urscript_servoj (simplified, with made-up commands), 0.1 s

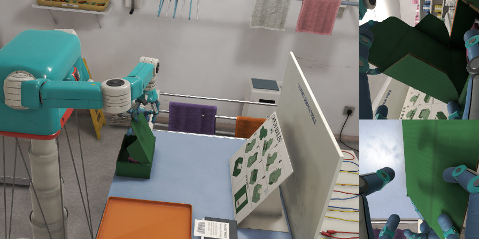R joints 93 25 -75 88 94 -88 -54, 425 -2 224, 0 0 -100, -71 70 0, 77, tips 0 -46 123, 45 0 123, 0 45 123, -46 0 123. L joints 6 23 -18 92 -55 60 132, 396 106 122, 19 -97 17, -70 -26 -66, 126, tips 0 72 124, 73 0 123, 0 -73 123, -66 0 125. Torso joints 561. Base. Camera 574 -1538 1087, -1 87 -49, 99 6 9
right: servoj([1.6196, 0.4313, -1.3102, 1.5380, 1.6490, -1.5435, -0.9401])
right: rq_move(99)
right: set_thumb([0.000, -0.046, 0.123])
right: set_index([0.045, 0.000, 0.123])
right: set_middle([0.000, 0.045, 0.123])
right: set_ring([-0.046, 0.000, 0.123])
left: servoj([0.0991, 0.4062, -0.3198, 1.6094, -0.9529, 1.0471, 2.2995])
left: rq_move(0)
left: set_thumb([0.000, 0.072, 0.124])
left: set_index([0.073, 0.000, 0.123])
left: set_middle([0.000, -0.073, 0.123])
left: set_ring([-0.066, 0.000, 0.125])
set_torso([0.561])
set_base([0.000, 0.000, 0.0000])

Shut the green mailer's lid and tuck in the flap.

right: servoj([1.6037, 0.4400, -1.3245, 1.6045, 1.6363, -1.5234, -0.8849])
right: rq_move(97)
right: set_index([0.046, 0.000, 0.123])
right: set_ring([-0.045, 0.000, 0.123])
left: servoj([0.0949, 0.4035, -0.3261, 1.5870, -0.9572, 1.0506, 2.2998])
left: set_thumb([0.000, 0.075, 0.123])
left: set_ring([-0.089, 0.000, 0.114])
set_torso([0.564])
